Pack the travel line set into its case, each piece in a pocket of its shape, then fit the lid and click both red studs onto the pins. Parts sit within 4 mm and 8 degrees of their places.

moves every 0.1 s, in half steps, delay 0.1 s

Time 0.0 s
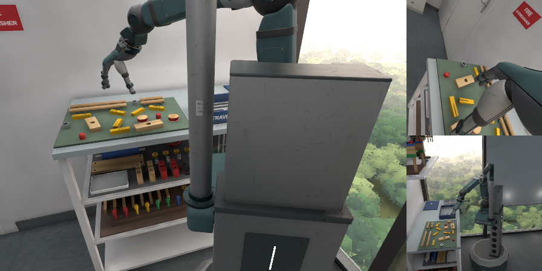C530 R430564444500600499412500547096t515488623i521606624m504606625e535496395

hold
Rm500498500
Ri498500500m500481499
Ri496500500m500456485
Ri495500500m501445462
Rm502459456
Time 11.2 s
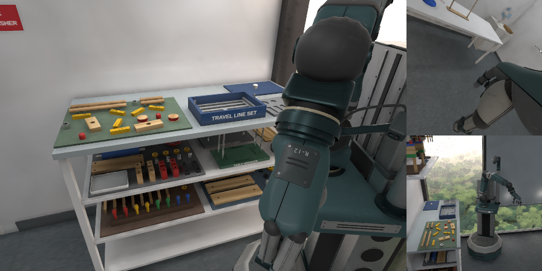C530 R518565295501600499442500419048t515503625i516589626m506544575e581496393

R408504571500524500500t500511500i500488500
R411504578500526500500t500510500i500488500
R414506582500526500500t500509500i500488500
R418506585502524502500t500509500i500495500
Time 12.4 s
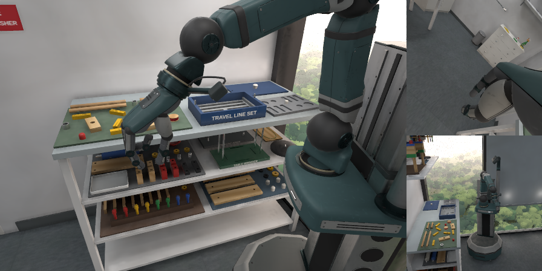C530 R472567349500600499407500463012t515528624i515566625m506544574e577496397

R460504611502524500500t500499500
R465504614502524500500
R471504617502526500500
R477504618500526500500
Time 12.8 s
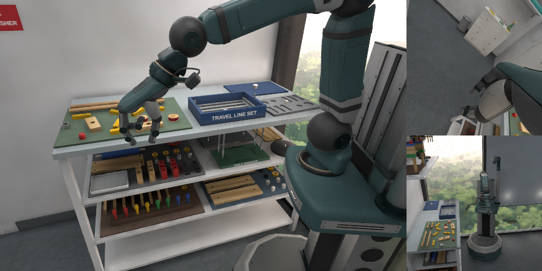C530 R463568371501600499402500481014t515526625i515567625m506544574e575496399

R481504617502526500500
R487504618502524500500
R493504619502524500500
R499504618502526500500
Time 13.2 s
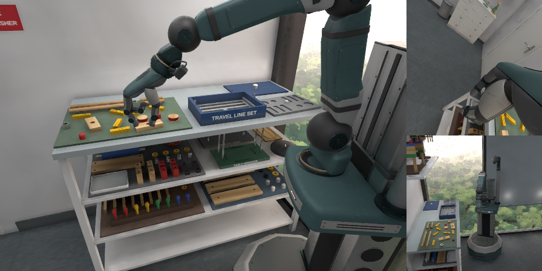C530 R460569395500600499400500499014t515526625i515567625m506544574e575497401

R504504616502526500500
R510504617502524500500
R515504619502524500500
R520504617502526500500
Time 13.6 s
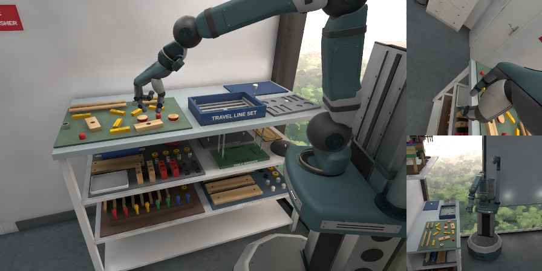C530 R461570419500600499402500518014t515526625i515567625m506544574e574497403

R526504614500526500500
R533504613500526500500
R537504612502524500500
R541504611502524500500
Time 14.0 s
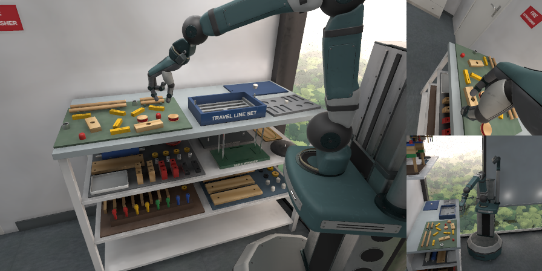C530 R466571442500600499407500537014t515526625i515567625m506544574e575497405

R548504608500524498500
R552504607500524498500
R557504604502524500500
R561504600502524500500
